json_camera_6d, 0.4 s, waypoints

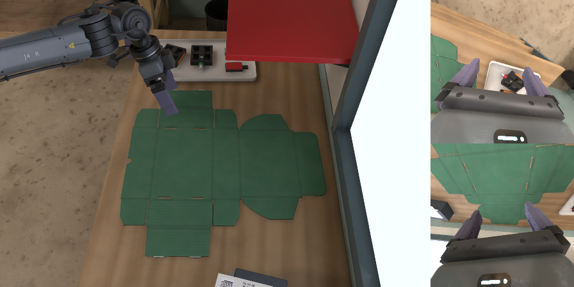R -107 -112 1042, 34 70 63, -7 -65 75, 94. L -248 -299 1302, 0 67 75, -11 -74 66, 94. Base. Camera 937, 0 -64 -77
{"right": {"position": [-0.107, -0.112, 1.042], "rotation": [-0.939, 0.300, 0.170, -0.072, -0.653, 0.754], "gripper": 0.094}, "left": {"position": [-0.248, -0.299, 1.302], "rotation": [-0.994, 0.082, -0.069, -0.107, -0.740, 0.663], "gripper": 0.094}, "base": [0.000, 0.000, 0.000]}

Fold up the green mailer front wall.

{"right": {"position": [-0.119, -0.129, 1.098], "rotation": [-0.933, 0.328, 0.150, -0.152, -0.734, 0.662], "gripper": 0.094}, "left": {"position": [-0.248, -0.299, 1.302], "rotation": [-0.994, 0.082, -0.069, -0.107, -0.740, 0.664], "gripper": 0.094}, "base": [0.000, 0.000, 0.000]}
